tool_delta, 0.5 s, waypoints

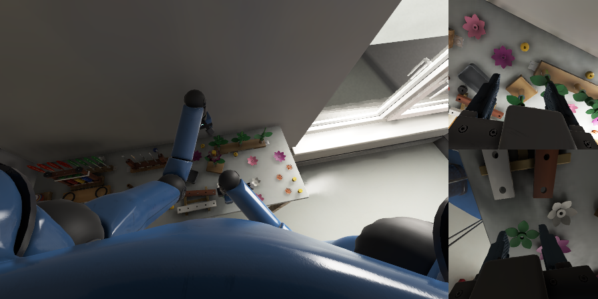R 17 829 201, 0 100 0, -24 0 97, 49. L -105 702 458, 0 100 0, 91 0 41, 71. Base. Head 3 62. Camera 869, 0 88 47, 100 0 0

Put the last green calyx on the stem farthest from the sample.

R403596399498500518497 L500500500 B500500500 E500500
